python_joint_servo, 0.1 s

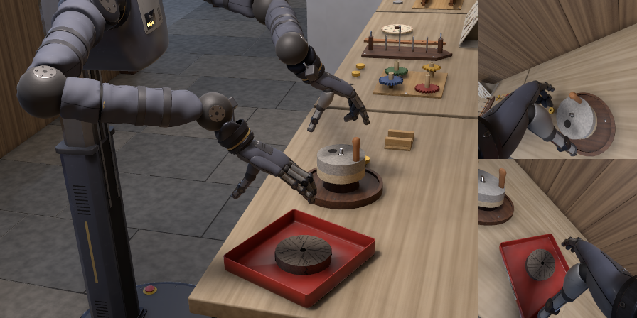R joints 29 79 -46 107 60 -43 25, 502 -406 151, 0 -1 -100, 99 15 0, 96, tips 15 -29 113, 21 122 114, 4 123 115, -13 123 111, -29 119 91. L joints 73 -5 -87 69 35 -93 97, 593 -83 173, 0 0 -100, -91 -41 0, 96, tips 17 21 119, 17 -113 120, 4 -69 110, -12 -77 114, -27 -92 105. Torso joints 831. Camera 788 -1635 859, -25 86 -44, 97 24 -6
right.servo_j([0.499, 1.376, -0.796, 1.865, 1.049, -0.742, 0.434])
right.gripper.move(0.096)
right.move_thumb(0.015, -0.029, 0.113)
right.move_index(0.021, 0.122, 0.114)
right.move_middle(0.004, 0.123, 0.115)
right.move_ring(-0.013, 0.123, 0.111)
right.move_little(-0.029, 0.119, 0.091)
left.servo_j([1.268, -0.081, -1.511, 1.196, 0.618, -1.620, 1.690])
left.gripper.move(0.096)
left.move_thumb(0.017, 0.021, 0.119)
left.move_index(0.017, -0.113, 0.120)
left.move_middle(0.004, -0.069, 0.110)
left.move_ring(-0.012, -0.077, 0.114)
left.move_little(-0.027, -0.092, 0.105)
torso.move(0.831)

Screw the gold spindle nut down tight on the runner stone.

right.move_ring(-0.012, 0.123, 0.111)
right.move_little(-0.029, 0.118, 0.091)
left.gripper.move(0.072)
left.move_thumb(0.018, 0.013, 0.123)
left.move_index(0.015, -0.106, 0.124)
left.move_middle(0.006, -0.045, 0.079)
left.move_ring(-0.010, -0.040, 0.070)
left.move_little(-0.022, -0.038, 0.062)
